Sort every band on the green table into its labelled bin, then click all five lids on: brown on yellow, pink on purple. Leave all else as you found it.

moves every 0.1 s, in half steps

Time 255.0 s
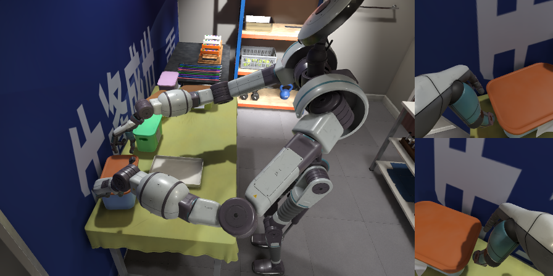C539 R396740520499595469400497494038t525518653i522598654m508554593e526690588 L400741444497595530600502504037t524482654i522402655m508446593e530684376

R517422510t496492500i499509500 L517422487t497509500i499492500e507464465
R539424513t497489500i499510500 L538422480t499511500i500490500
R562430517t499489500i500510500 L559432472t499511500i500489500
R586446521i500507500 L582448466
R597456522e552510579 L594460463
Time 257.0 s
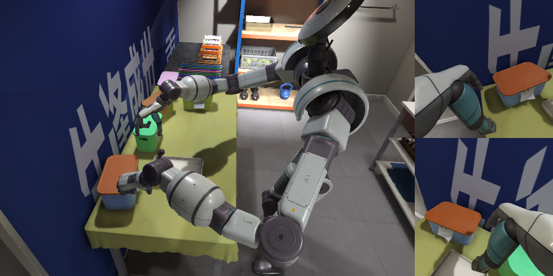C539 R430718528499595469400497494061t521502653i521613655m508554593e545692617 L433719430497595530600502504060t521497654i521387655m508446593e554670347

hold
hold
hold
hold
hold
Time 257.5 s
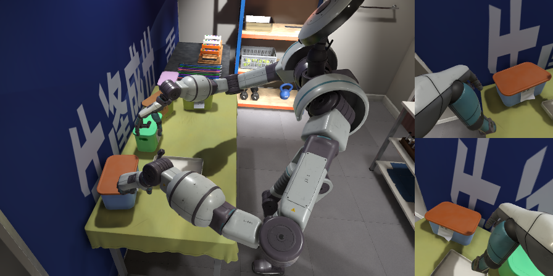C539 R430718528499595469400497494061t521502653i521613655m508554593e545692617 L433719430497595530600502504060t521497654i521387655m508446593e554670347

done
